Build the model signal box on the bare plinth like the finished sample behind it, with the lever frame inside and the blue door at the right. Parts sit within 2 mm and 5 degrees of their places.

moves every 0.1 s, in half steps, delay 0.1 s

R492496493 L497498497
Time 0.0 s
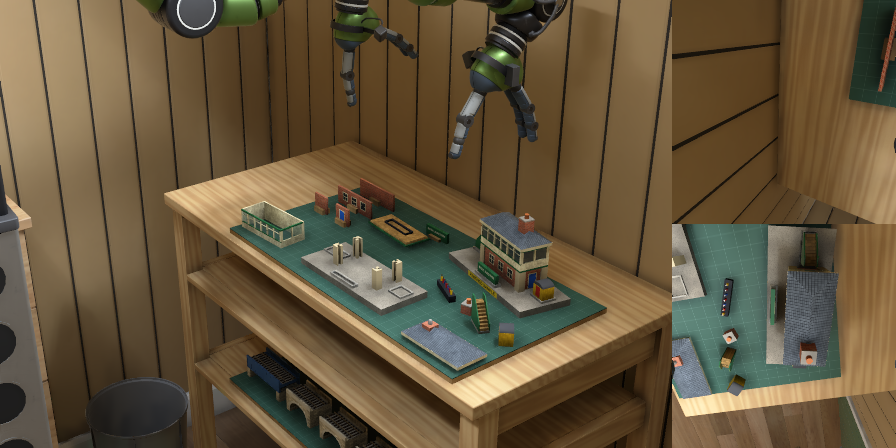C526 R561651636500600500585500552126t500425646i512574647m488574647e511563597 L520650722541588525425548454126t500575645i512426647m488426647e437602671

R516498493502508490500e494526489 L491496494506508490500
R550502492506522472500e483570472 L484492487516518476500
R579504479510540457500 L470488478521536468500
R594508464511554444500 L459482467525554469500
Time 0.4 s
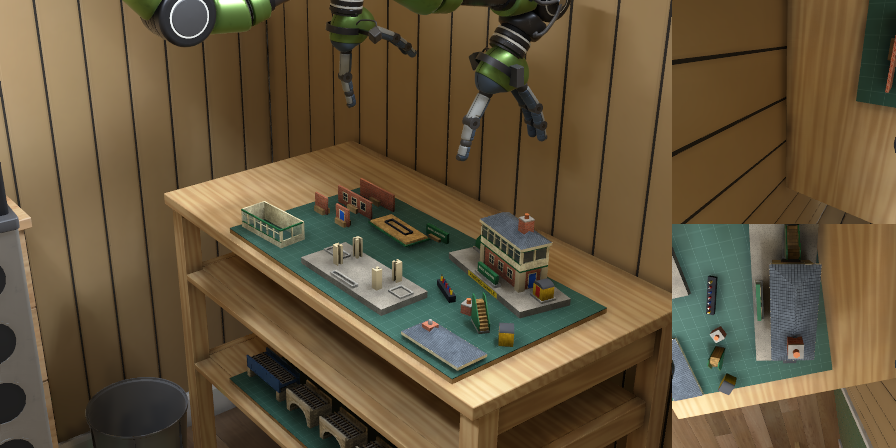C526 R568651636511599501589490544126t500425646i512574647m488574647e509572593 L519649721551582526427557463126t500575645i512426647m488426647e430608667

R595508443512566442500 L449478461527568480500
R590508430512574442500 L445478455528578494500
R576506416512578447500 L443480454529580507500
R562506406514582452500 L444482452529582520500
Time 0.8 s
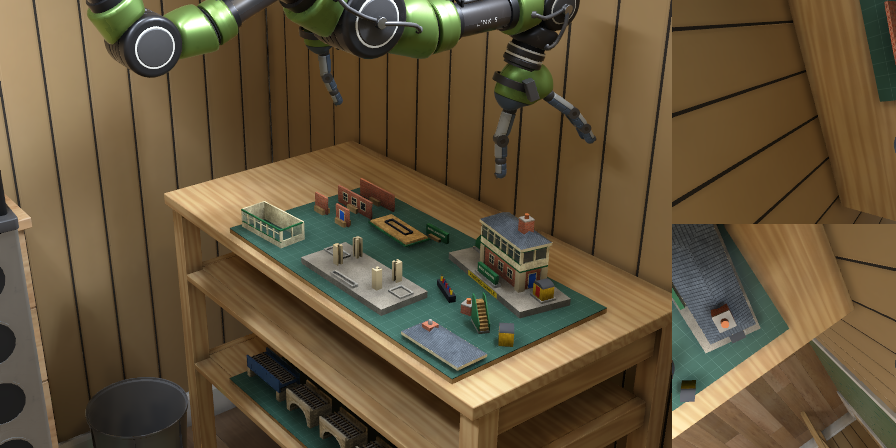C526 R583653626540591497591460507126t500425646i512574647m488574647e504589583 L511646714565575514424565502126t500575645i512426647m488426647e418616661

R544504397517584457500 L445484453528580528500
R530504391517584462500 L445484453527578534500
R515502385520586465500 L446484451528576539500
R500502384521586468500 L446484451531574542500
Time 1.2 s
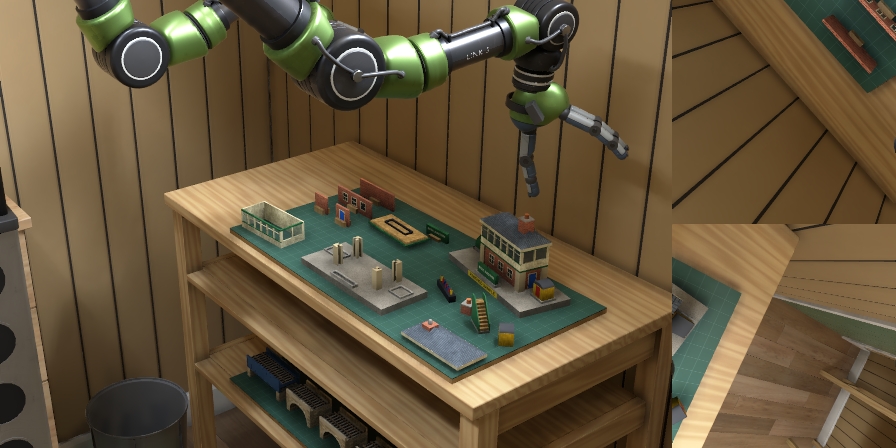C526 R590654609555582482574443464126t500425646i512574647m488574647e496602572 L503644707555584500425549545126t500575645i512426647m488426647e415619657

R485502385524586471500 L446484451532572545500
R472500384527586474500 L447486449532572545500
R460500388531586476500 L451486451529572548500
R450500390535586477500 L450488452528570550500
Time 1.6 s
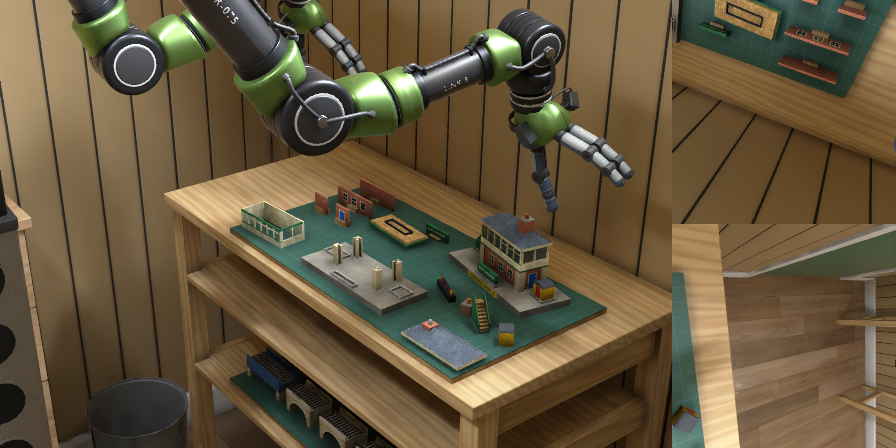C526 R587654591554577467539442428126t500425646i512574647m488574647e485613562 L494642699533594498441522578126t500575645i512426647m488426647e414620652

R439500397538586480500 L452490453525570553500
R431498402540584481500 L453492456521568556500
R424496410543582484500 L455492457517570556500
R419494417546580486500 L455494457513570554500
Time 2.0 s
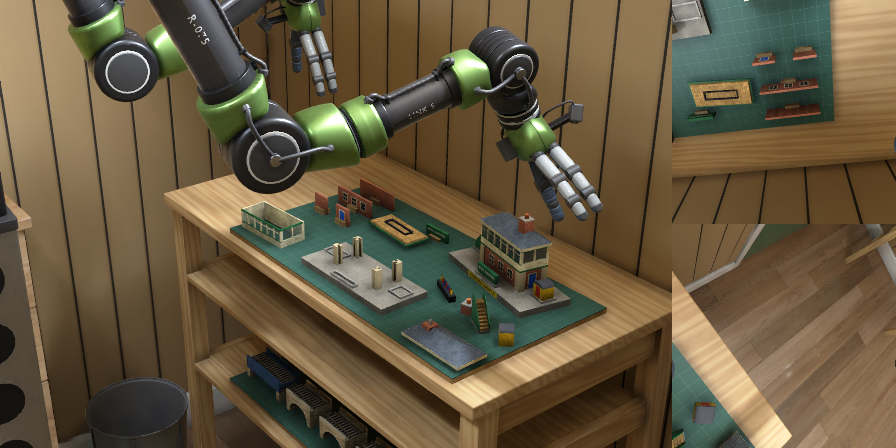C526 R577654575546580461495458409126t500425646i512574647m488574647e471621554 L487641692504600504472498596126t500575645i512426647m488426647e414621648

R413492425548580487500 L453494456512572552500
R408490432553578486500 L452496453512574547500
R402486442554576487500 L448496452514578540500
R399480450558574488500 L446498451516582530500
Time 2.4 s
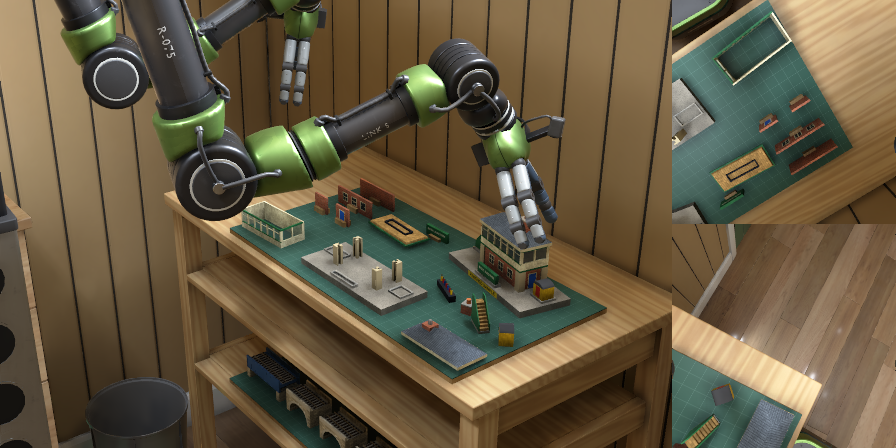C526 R563653564536587467454486413126t500425646i512574647m488574647e454626547 L479640685481597514514489598126t500575645i512426647m488426647e409623643

R398476458560572489500 L442498450521584519500
R397472466561570492500 L442500450522584509500
R401474474559562493500 L444502452521580502500
R408478481553554495500 L450506459518572498500
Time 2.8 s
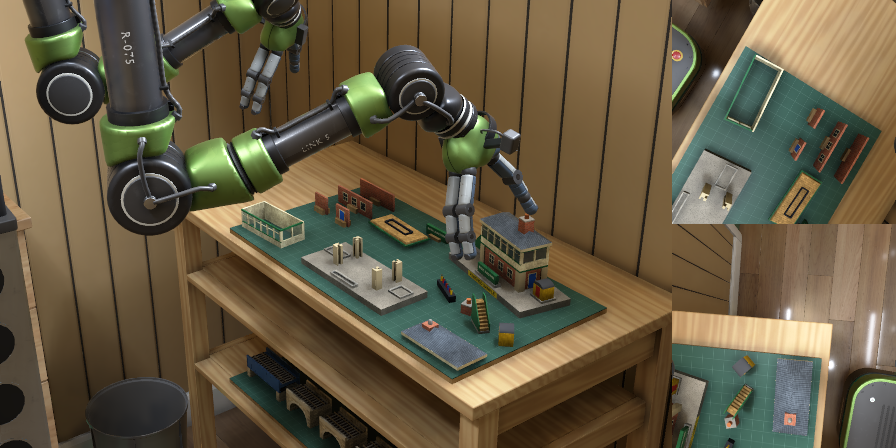C526 R547650558531594484424515437126t500425646i512574647m488574647e435627542 L470640677484593534557481580126t500575645i512426647m488426647e390626638

R429486489539540498500 L462506470514554497500
R457492496523524501500 L477504482
hold
hold
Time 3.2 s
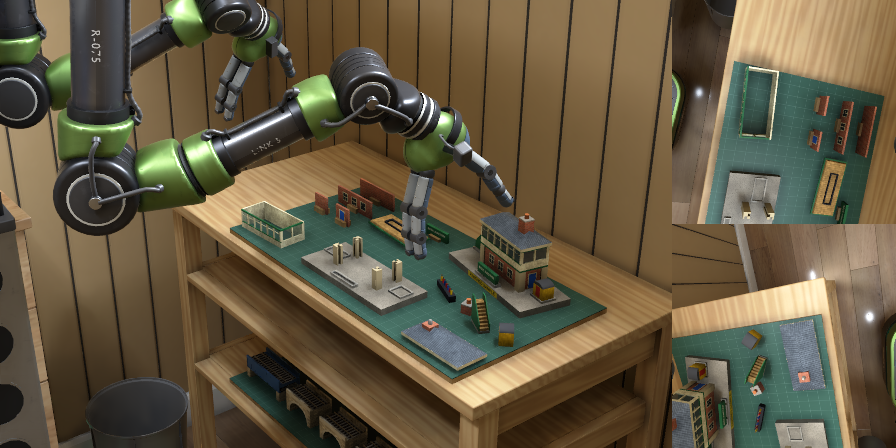C526 R538648557530595496415525454126t500425646i512574647m488574647e425626541 L466641674494591542574475563126t500575645i512426647m488426647e376627637

hold
hold
hold
R496498499
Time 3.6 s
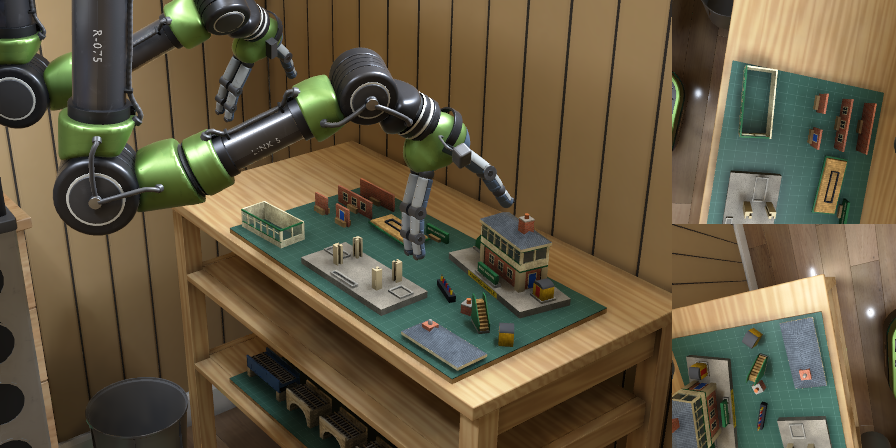C526 R539648557530595496414525454126t500425646i512574647m488574647e425626541 L466641674494591542574476563126t500575645i512426647m488426647e376627637

R496498499
R494498498 L494498500
L494498500
hold
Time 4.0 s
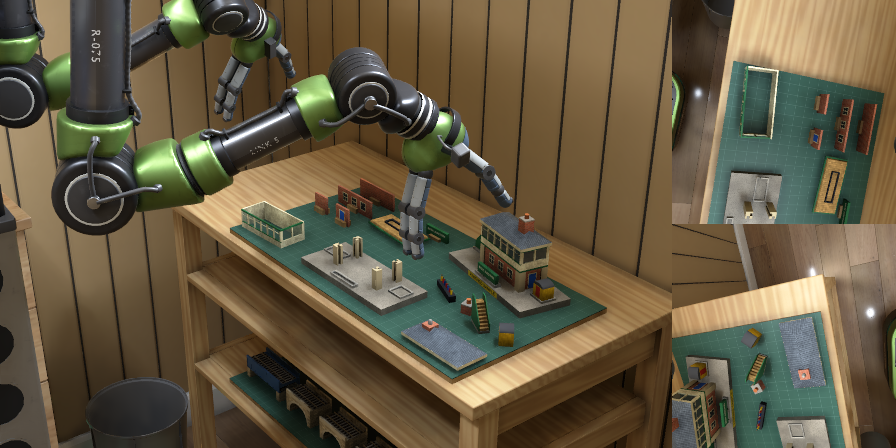C526 R538648557530595496414525454126t500425646i512574647m488574647e425626541 L466641674495591542574476563126t500575645i512426647m488426647e375626637

hold
hold
B503500503
B512501514
B522501525
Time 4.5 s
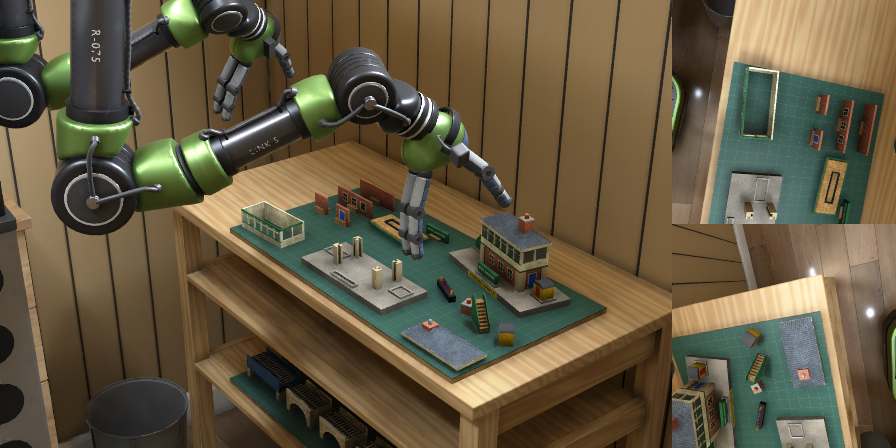C526 R539648558530595496415525454126t500425646i512574647m488574647e427626543 L465640674494591542573475563126t500575645i512426647m488426647e376626638

B526502528
B518501519
R505502504500500500500
hold
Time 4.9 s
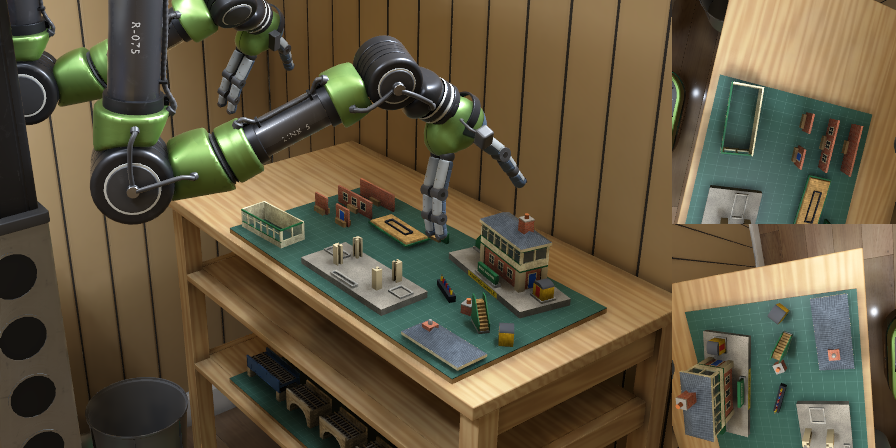C526 R549649575530595497418524448126t500425646i512574647m488574647e435626549 L468642686491591541569476568126t500575645i512426647m488426647e379626641

R481490484
hold
hold
hold
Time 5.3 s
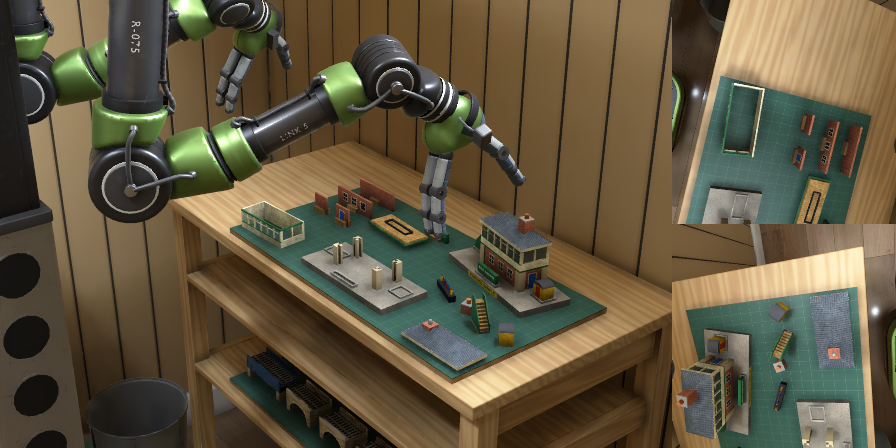C526 R545647571531595499418526449126t500425646i512574647m488574647e434625549 L464640683492591542569475568126t500575645i512426647m488426647e378626641

hold
hold
hold
hold
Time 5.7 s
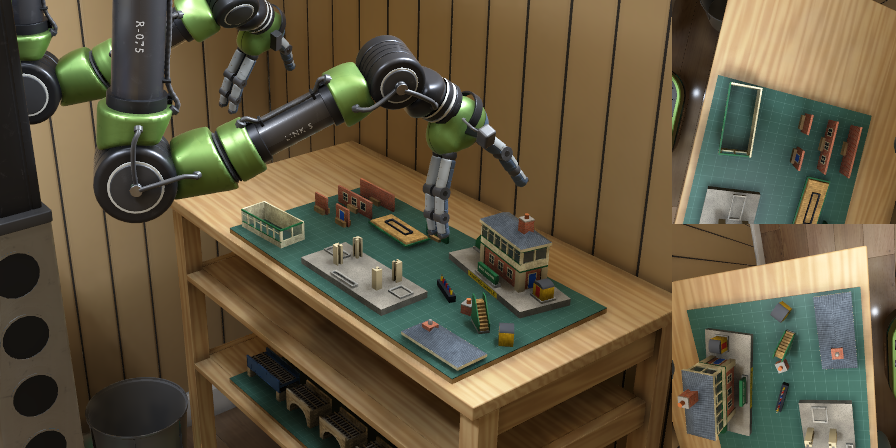C526 R548648573530595498418525448126t500425646i512574647m488574647e435625549 L467641685491591541569476568126t500575645i512426647m488426647e379626641

hold
hold
hold
L512518509494502500500t500496500i500504500m500504500
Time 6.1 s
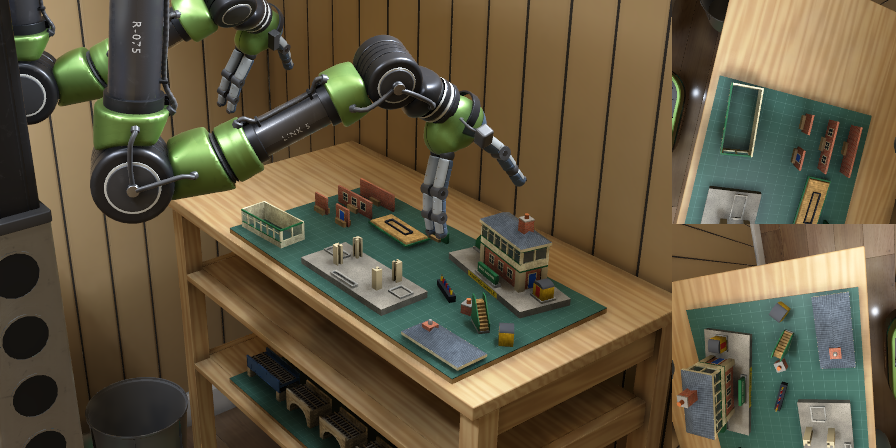C526 R546648572530595498418525448126t500425646i512574647m488574647e435625549 L465640684492591541569475568126t500575645i512426647m488426647e379626641

L519534516490504498500t500488500i500512500m500512500
L526548521486504499500t500488500i500512500m500512500
L529554524484506498500t500489500i500511500m500511500
L531560525481506499500t500489500i500511500m500511500
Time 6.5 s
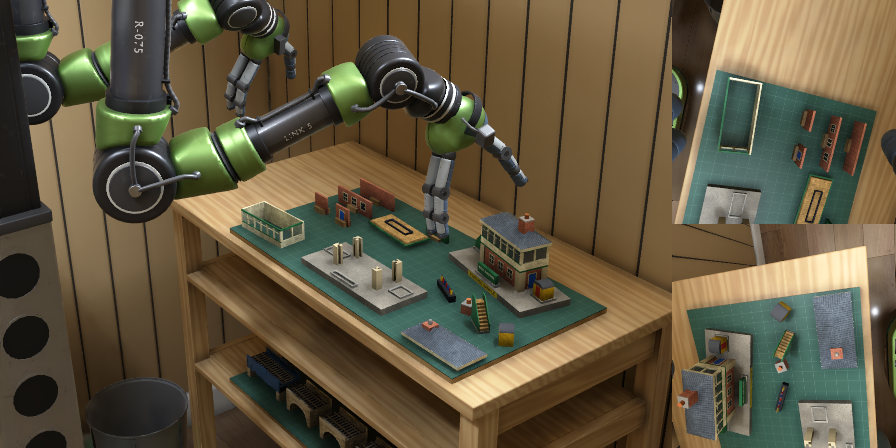C526 R547648573530595498418525448126t500425646i512574647m488574647e435625549 L469646686492593536570479568109t500564646i512438647m488438647e381627641

L533566526479506498500t500489500i500511500m500511500
L537570527479506498500t500489500i500511500m500511500
L537572527479506498500t500489500i500511500m500511500
L536574529481506499500t500489500i500511500m500511500
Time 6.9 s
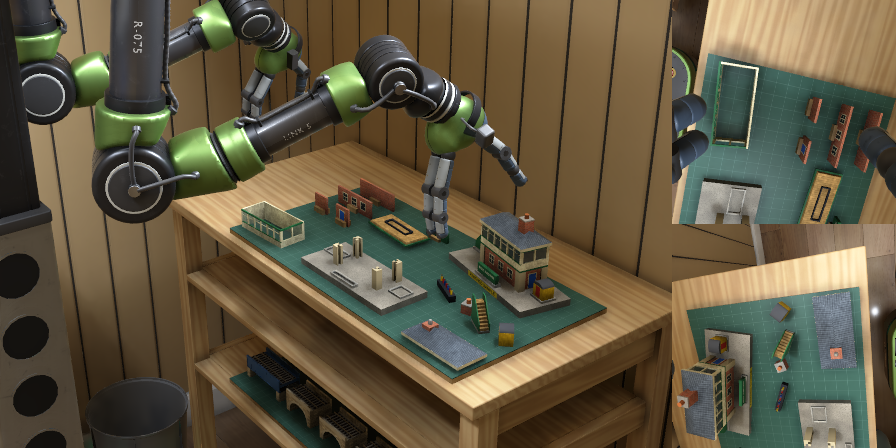C526 R547648573530595498418525448126t500425646i512574647m488574647e435625549 L475657690493596526572487568083t500550646i512451647m488451647e386627642

L534574528482508497500t500489500i500511500m500511500
R496498499 L535574526482508497500t500489500i500512500m500512500
L535574526481506499500t500488500i500512500m500512500
L535574526481506499500t500488500i500512500m500512500
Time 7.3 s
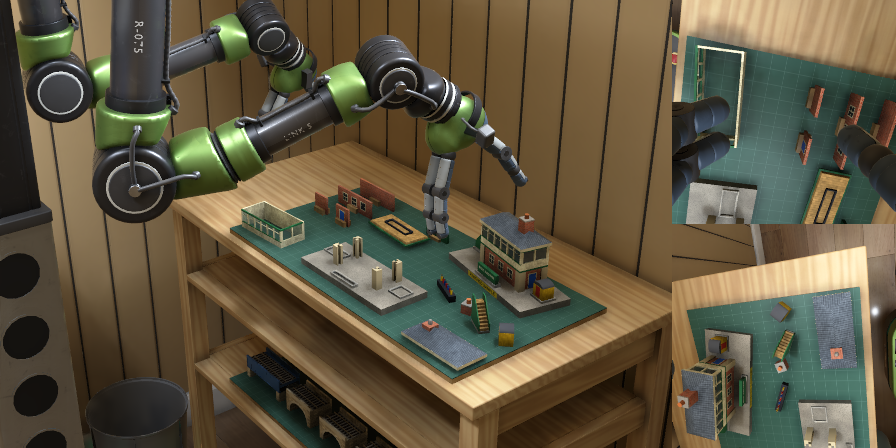C526 R547648573530595498418525448126t500425646i512574647m488574647e435625549 L481669694495599516575493566056t500537646i512464647m488464647e391627644

L535574526481506499500t500487500i500513500m500513500
L533574526481506499500t500487500i500513500m500513500
L531574525481506499500t500495499i500504499m500504499
L527568524483506500500t500484494i500512496m500512496
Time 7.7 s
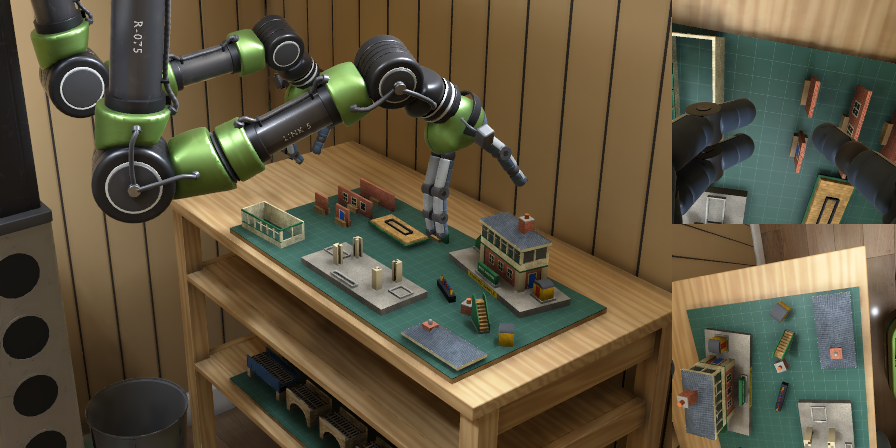C526 R547648573530595498418525448126t500425646i512574647m488574647e435625549 L487681698495600506577501564026t500522646i512479647m488479647e399626648

L525564518486504499500t500495498i500504499m500504499
L519560516489504500500t500485495i500512497m500512497
L516554513492502499500t500504503i500499502m500499502
L510538508494502500500t500496499i500504499m500504499
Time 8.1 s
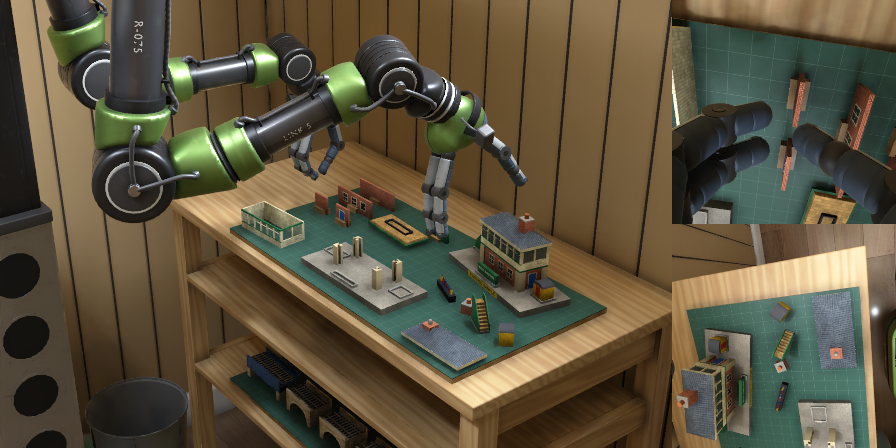C526 R547648573530595498418525448126t500425646i512574647m488574647e435625549 L491691701494600498579506562005t500510642i512488644m488488644e405624652

L505522504t500508503i500496502m500496502
hold
hold
L498498499
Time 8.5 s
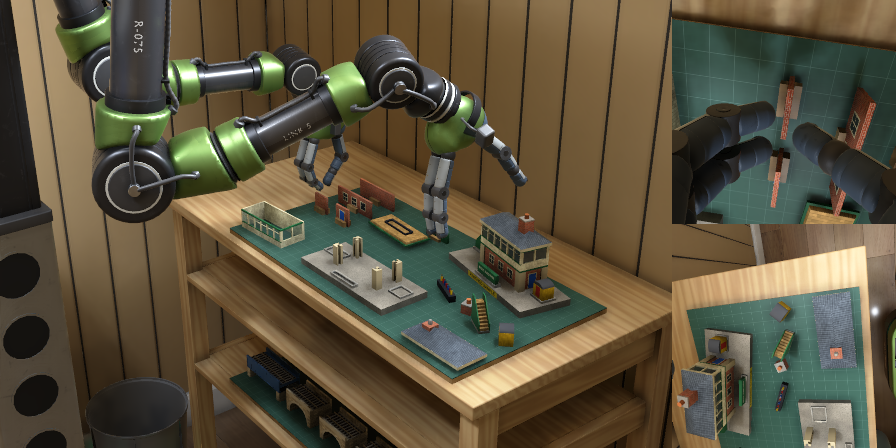C526 R547648573530595498418525448126t500425646i512574647m488574647e435625549 L492695702494600496579507561014t500516645i512485646m488485646e406624653

Li500499500m500499500
hold
hold
L500498500
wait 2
L500500500
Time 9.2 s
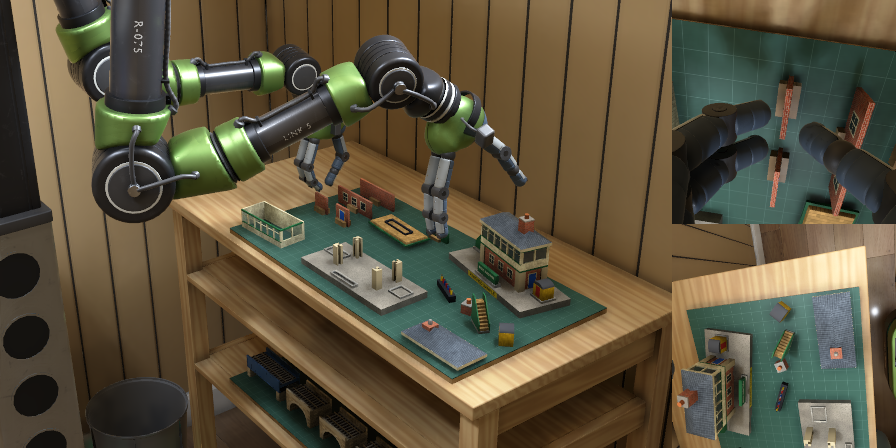C526 R547648573530595498418525448126t500425646i512574647m488574647e435625549 L492695702494600496579507561017t500518645i512484646m488484646e406624653

hold
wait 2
L496506499
L493514497
L493522497
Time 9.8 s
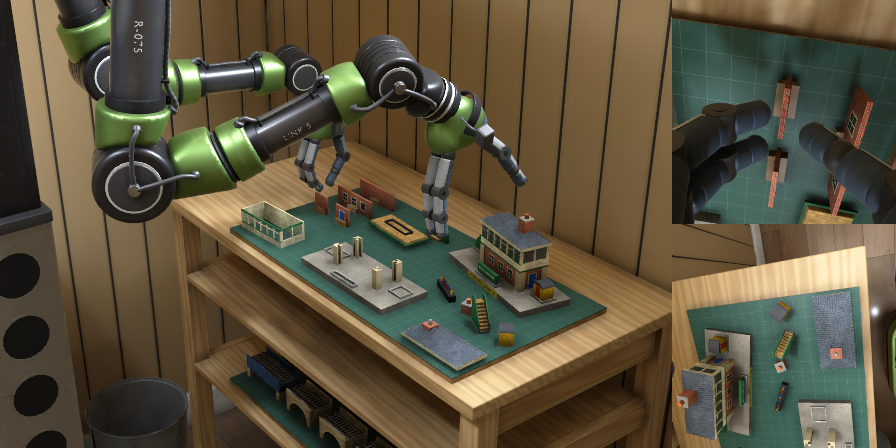C526 R547648573530595498418525448126t500425646i512574647m488574647e435625549 L492696702494600496579507561017t500518645i512484646m488484646e407624653

L494526498
L496524499
L498520499
L498516499
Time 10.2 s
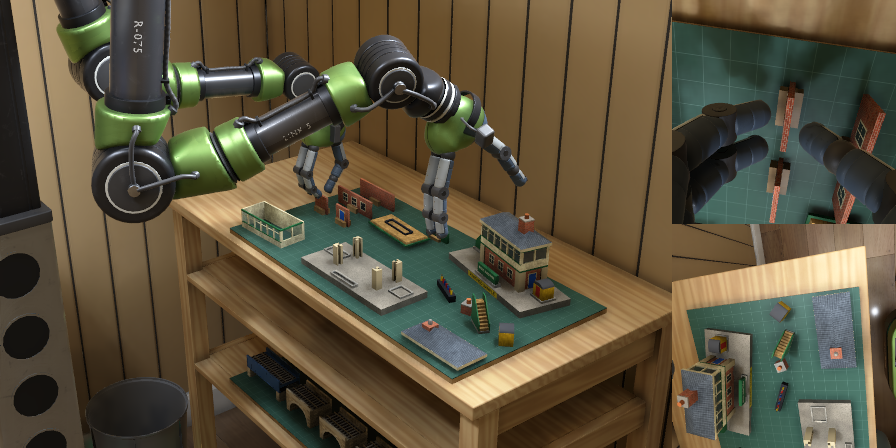C526 R547648573530595498418525448126t500425646i512574647m488574647e435625549 L492700702494600496579507561017t500518645i512484646m488484646e407624653

L498510499
hold
hold
hold
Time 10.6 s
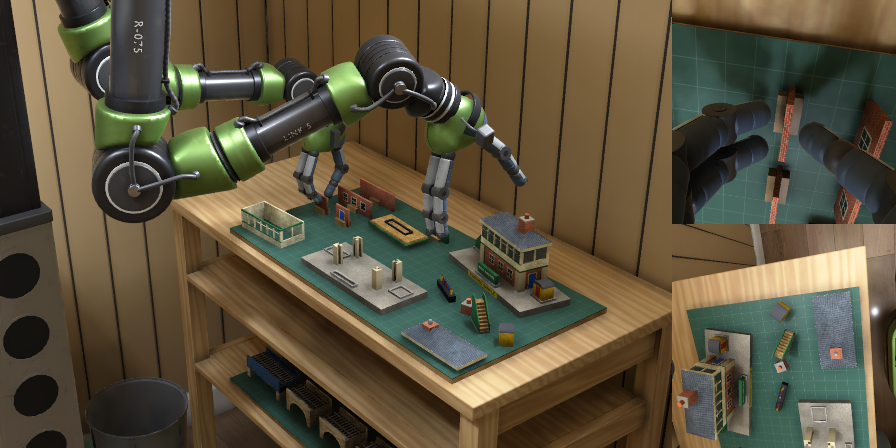C526 R547648573530595498418525448126t500425646i512574647m488574647e435625549 L492702702494600496579507561017t500518645i512484646m488484646e407623653

Lt500497500i500504500m500504500
Lt500496500
Lt500496500i500505500m500505500
Lt500496500i500505500m500505500
Lt500496500i500505500m500505500
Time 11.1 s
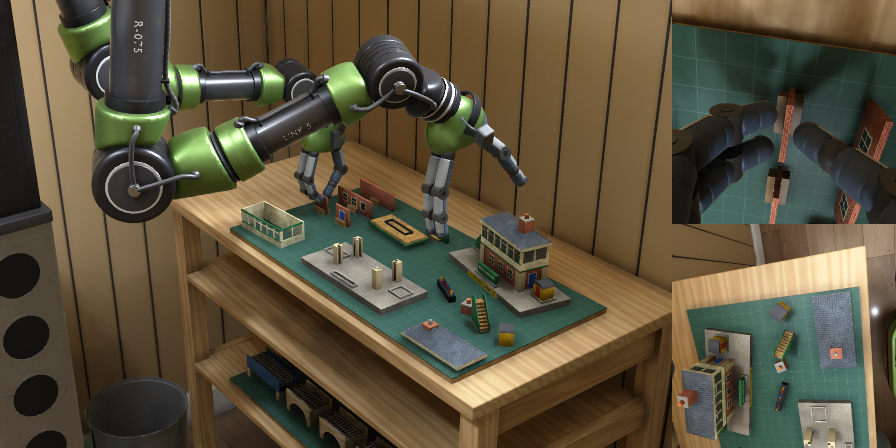C526 R547648573530595498418525448126t500425646i512574647m488574647e435625549 L492702702494600496579507561008t500513645i512489647m488489647e407623653

Lt500496500i500505500m500505500
Lt500496500i500505500m500505500
Lt500499500i500501500m500501500
Lt500497498i500502498m500502498
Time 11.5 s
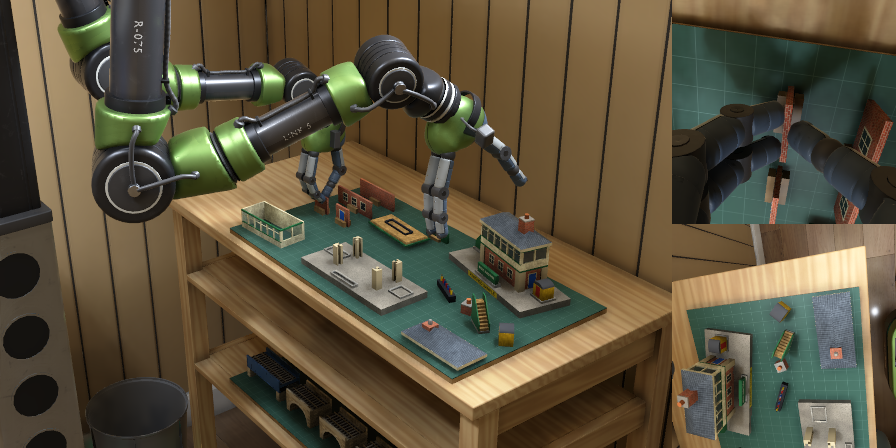C526 R547648573530595498418525448126t500425646i512574647m488574647e435625549 L492701702494600496579507561002t500511646i512492647m488492647e407623653

Lt500494497i500504498m500504498
L499496497i500504498m500504498
L500476496501498498500i500505498m500505498
L502452490501494498500
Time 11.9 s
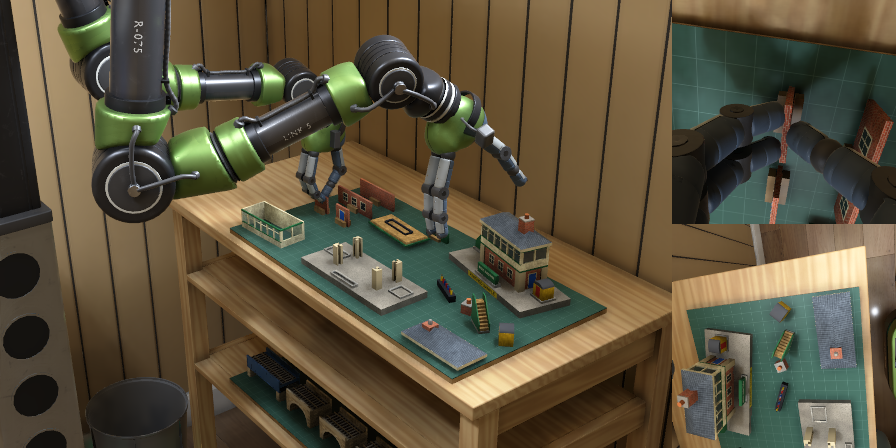C526 R547648573530595498418525448126t500425646i512574647m488574647e435625549 L492701702494600496579507561000t500510645i512492646m488492646e407624653

L505428472500476500500
L510418448500458500500
L515428424500438500500
L517448406500424500500
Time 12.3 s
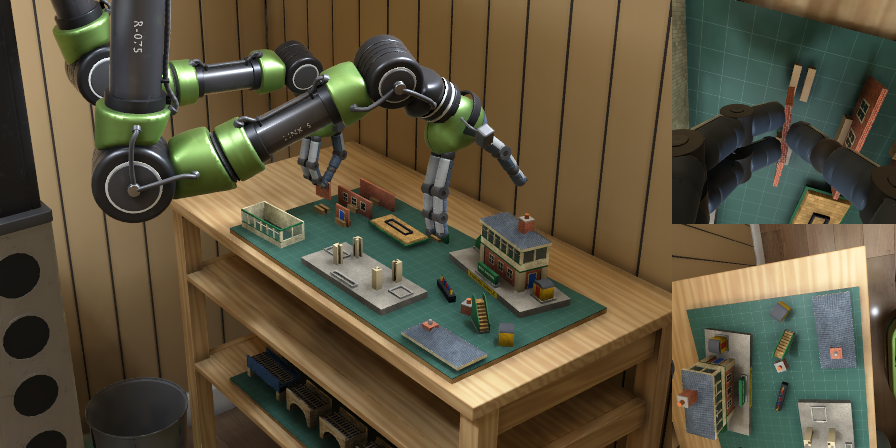C526 R547648573530595498418525448126t500425646i512574647m488574647e435625549 L493690695496600495567507574000t500510645i512493646m488493646e405624650

L521468397500416500500
L523478393500412500500
L524484394500412500500
L523488393500412500500
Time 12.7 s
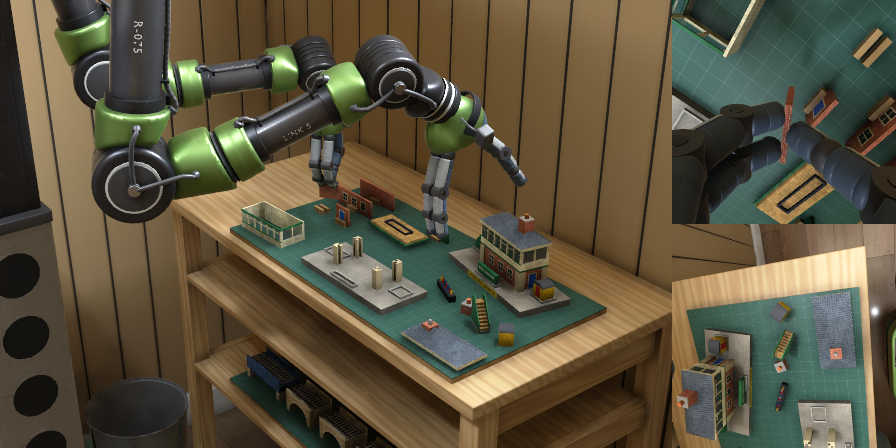C526 R547648573530595498418525448126t500425646i512574647m488574647e435625549 L496685678498600493527507596000t500510645i512493646m488493646e408624647

L524492394500412500500
L523496393500412500500
L523498393500412500500
L520504394500414500500
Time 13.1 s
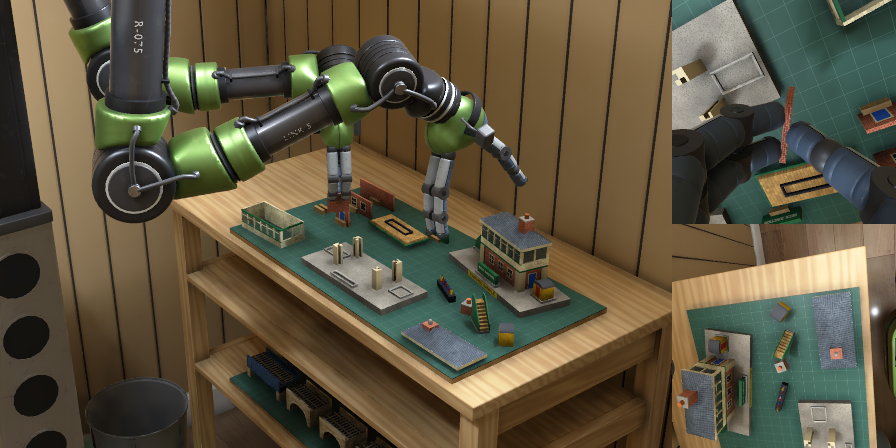C526 R547648573530595498418525448126t500425646i512574647m488574647e435625549 L500685661502600493479507598000t500510645i512493646m488493646e417621643

L518512404500422500500
L514520420501434503500
L508518447499454502500
L503510471
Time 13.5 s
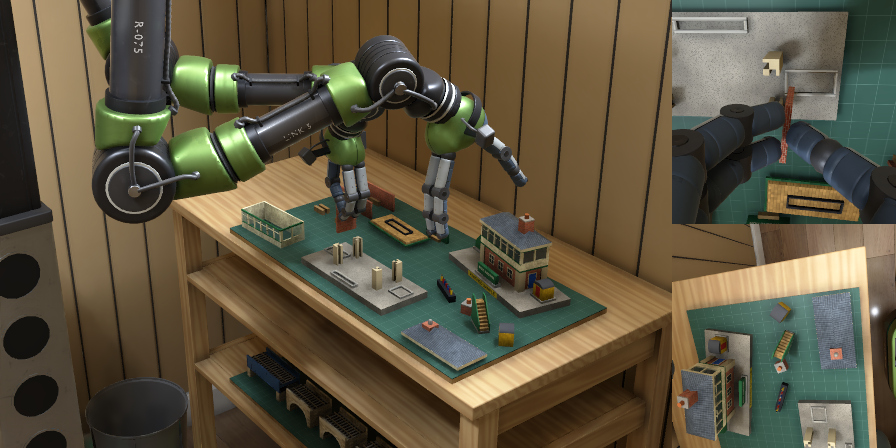C526 R547648573530595498418525448126t500425646i512574647m488574647e435625549 L503687648504600495444506583000t500510645i512493646m488493646e425618640

hold
hold
hold
hold
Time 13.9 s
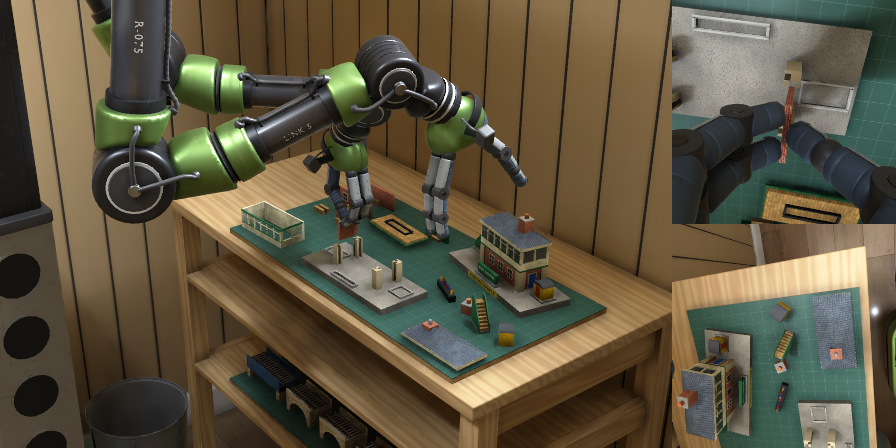C526 R547648573530595498418525448126t500425646i512574647m488574647e435625549 L503688646504600494440507580000t500510645i512493646m488493646e426617640

L497502501498502499500
L497506501499504497500
L496508500
L496508500
L496508500
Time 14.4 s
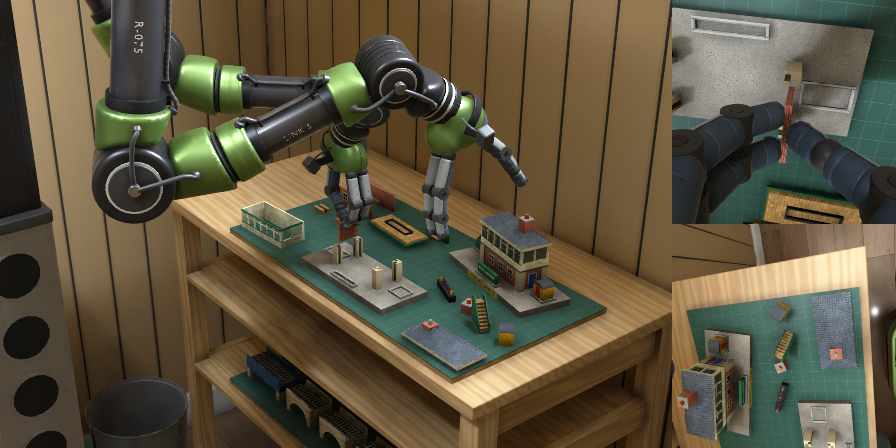C526 R547648573530595498418525448126t500425646i512574647m488574647e435625549 L503689646505600494442508581000t500510645i512493646m488493646e426618640

L497510501
L497512501
L497512501
hold
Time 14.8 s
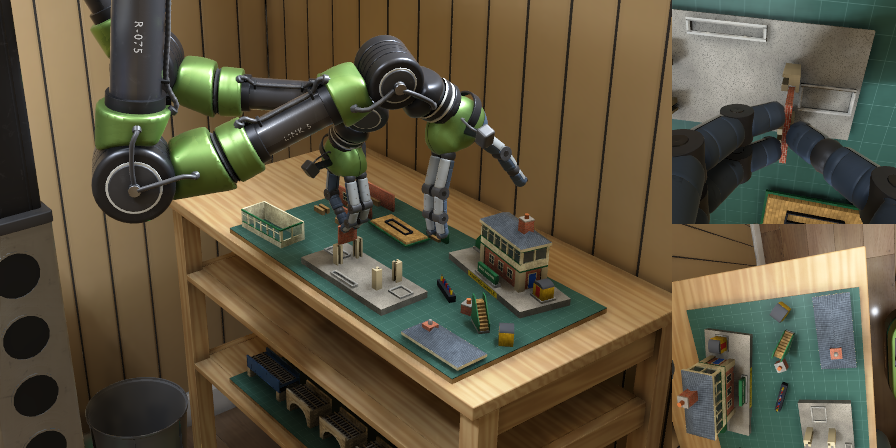C526 R547648573530595498418525448126t500425646i512574647m488574647e435625549 L503691647505600494442508581000t500510645i512493646m488493646e426618640

L497504501
hold
hold
hold
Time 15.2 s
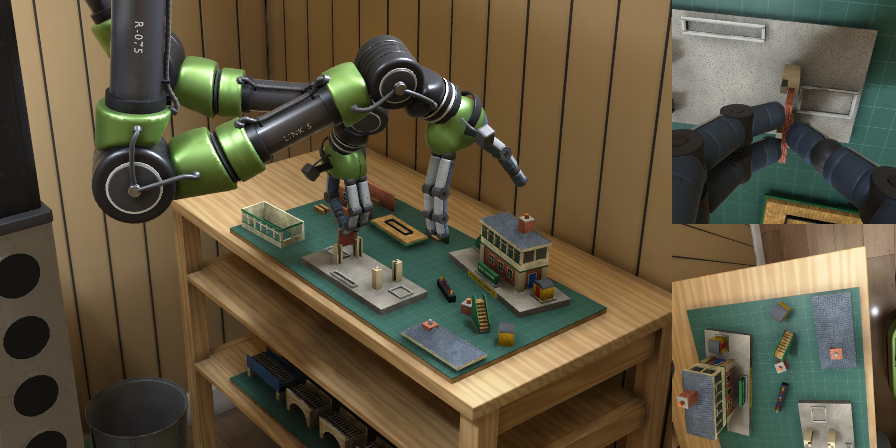C526 R547648573530595498418525448126t500425646i512574647m488574647e435625549 L503692647505600494442508581000t500510645i512493646m488493646e426618640

L498506499
L498512499
L498518499
L497522501
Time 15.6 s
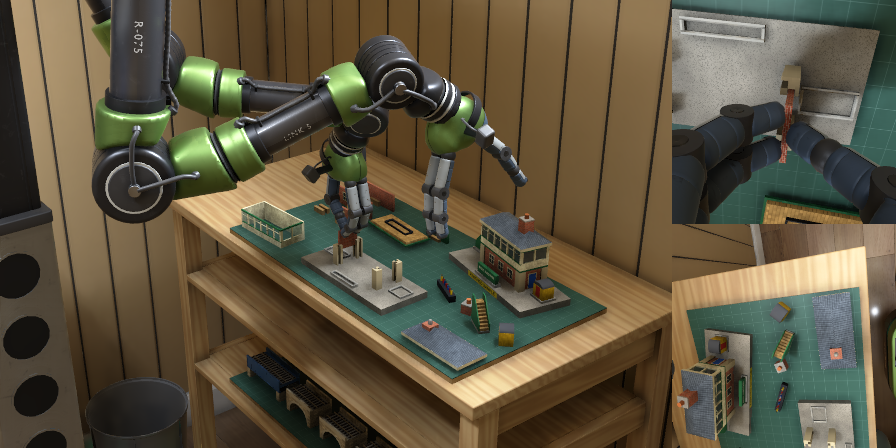C526 R547648573530595498418525448126t500425646i512574647m488574647e435625549 L503693647505600494442508581000t500510645i512493646m488493646e427617640

L497520501
L497514501
L498508499
hold
